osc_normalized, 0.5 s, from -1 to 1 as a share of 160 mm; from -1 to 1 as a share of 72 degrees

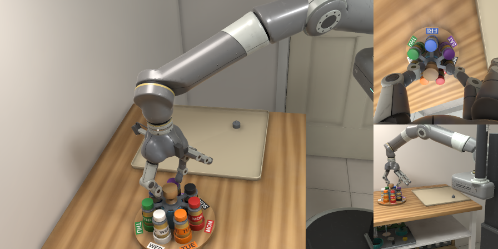R 738 262 140, 0 -1 -100, -71 -70 1, 50, tips 0 -38 176, 30 125 157, 0 35 178, -30 123 158. Camera 651 1054 864, 3 -82 -57, -100 2 -8

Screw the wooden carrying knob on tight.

[-0.010, 0.019, 0.005, 0.004, 0.001, 0.712, 0.51, 0.000, 0.025, 0.000, 0.000, 0.000, 0.000, 0.000, -0.009, 0.001, 0.000, 0.000, 0.000]
